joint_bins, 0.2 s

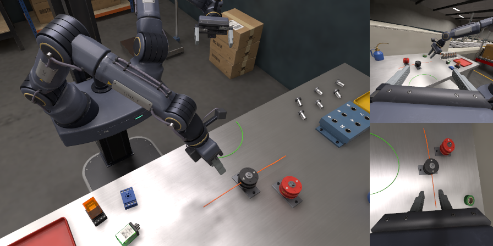R joints -37 53 -10 73 -4 37 122, 589 119 988, 36 33 -87, 93 -8 35, 36. L joints -9 -42 -70 124 33 73 68, 232 370 1120, 81 -57 -13, -57 -82 6, 110. Torso joints 515. Camera 894 -198 1657, -55 37 -75, 55 83 0

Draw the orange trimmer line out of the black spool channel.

126 155 122 96 123 146 130 83 128 128 129 128 128 128 128 255 128
